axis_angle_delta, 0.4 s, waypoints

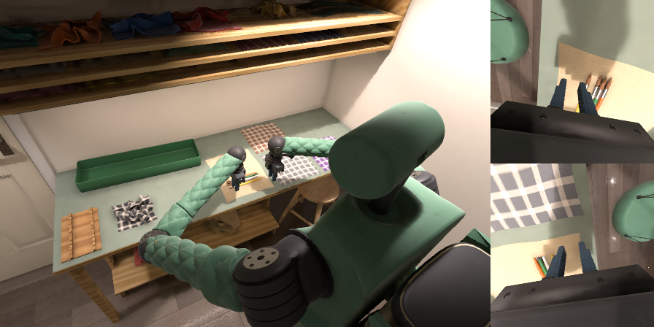R 656 -239 63, -1 0 -100, -100 9 1, 26. L 697 -42 53, 0 0 -100, 100 -9 0, 23. Base. Camera -78 426 1045, 61 -41 -68, -52 -85 4

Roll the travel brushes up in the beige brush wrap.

right position: 0.1 3.3 -3.1; rotation: 0.42 -0.85 0.33 0.1; gripper: 2.0
left position: -1.7 1.8 -2.3; rotation: 0.44 0.89 -0.10 0.3
base: 0.0 0.0 0.0
